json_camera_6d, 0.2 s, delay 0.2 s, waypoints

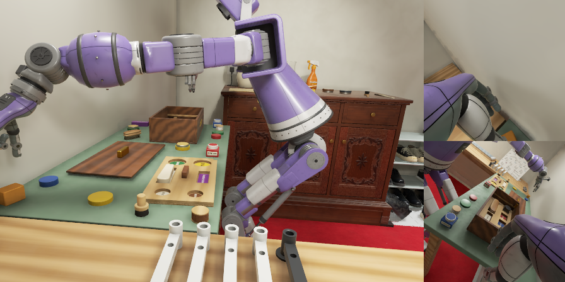R -104 -279 1512, -4 96 27, -9 27 -96, 26, tips 15 26 124, 24 67 126, 6 67 125, -10 40 66. L -447 33 577, -22 91 35, 43 -23 87, 50, tips 17 -2 126, 24 -66 125, 6 -66 125, -10 -40 66. Base. Camera 1072, 4 -96 -27
{"right": {"position": [-0.104, -0.279, 1.512], "rotation": [0.996, 0.058, -0.074, -0.087, 0.266, -0.960], "gripper": 0.026, "thumb": [0.015, 0.026, 0.124], "index": [0.024, 0.067, 0.126], "middle": [0.006, 0.067, 0.125], "ring": [-0.010, 0.040, 0.066]}, "left": {"position": [-0.447, 0.033, 0.577], "rotation": [-0.873, -0.346, 0.342, 0.432, -0.227, 0.873], "gripper": 0.050, "thumb": [0.017, -0.002, 0.126], "index": [0.024, -0.066, 0.125], "middle": [0.006, -0.066, 0.125], "ring": [-0.010, -0.040, 0.066]}, "base": [0.000, 0.000, 0.000]}

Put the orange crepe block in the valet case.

{"right": {"position": [-0.103, -0.279, 1.512], "rotation": [0.996, 0.056, -0.066, -0.079, 0.260, -0.962], "gripper": 0.026, "thumb": [0.015, 0.026, 0.124], "index": [0.024, 0.067, 0.126], "middle": [0.006, 0.067, 0.125], "ring": [-0.010, 0.040, 0.065]}, "left": {"position": [-0.447, 0.041, 0.580], "rotation": [-0.875, -0.341, 0.344, 0.432, -0.230, 0.872], "gripper": 0.059, "thumb": [0.015, 0.008, 0.124], "index": [0.024, -0.066, 0.126], "middle": [0.006, -0.066, 0.126], "ring": [-0.010, -0.040, 0.066]}, "base": [-0.001, 0.000, 0.000]}
